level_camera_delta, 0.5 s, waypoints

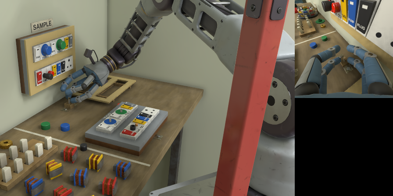R -230 435 1000, -70 47 -54, -61 0 79, 15, tips 18 -16 147, 18 15 147, -18 17 146, -18 -16 146. Base. Camera 1265, 2 40 92, 100 -5 0

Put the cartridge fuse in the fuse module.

R494499497500499499485t500510500i500490500m500492500r500508500 B500500500
